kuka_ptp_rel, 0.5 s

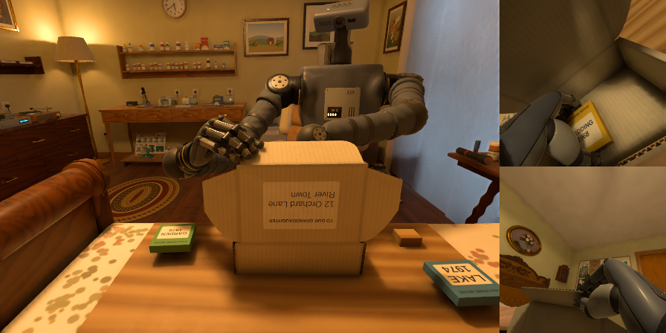R joints 44 29 -5 61 134 -60 -65, 687 -264 243, 41 89 -18, 36 2 93, 0, tips 16 38 124, 22 50 126, 4 50 124, -13 50 122, -28 49 110. L joints 80 -16 -89 46 45 -72 73, 645 -156 27, 1 0 -100, -100 -7 -1, 74, tips 16 -2 124, 21 -91 125, 4 -92 125, -12 -91 122, -28 -89 109. Torso joints 541. Base. Camera 1132 -220 362, -94 -11 -32, -11 99 -2

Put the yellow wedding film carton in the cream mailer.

R: PTP_REL {A1 0.10, A2 1.83, A3 -1.57, A4 1.74, A5 -1.19, A6 2.18, A7 5.37}
R: SET_thumb({thumb_x 2.4, thumb_y -27.1, thumb_z 12.2})
R: SET_index({index_x 3.0, index_y 15.6, index_z 6.4})
R: SET_middle({middle_x -0.9, middle_y 7.3, middle_z 3.2})
R: SET_ring({ring_x -2.0, ring_y 10.9, ring_z 4.9})
R: SET_little({little_x 0.0, little_y 1.0, little_z 0.0})
L: GRIP(61.9)
L: SET_thumb({thumb_x 0.3, thumb_y 31.5, thumb_z 2.8})
L: SET_index({index_x 0.4, index_y -17.3, index_z 0.5})
L: SET_middle({middle_x -0.1, middle_y -8.3, middle_z 0.2})
L: SET_ring({ring_x 0.1, ring_y -4.3, ring_z 0.8})
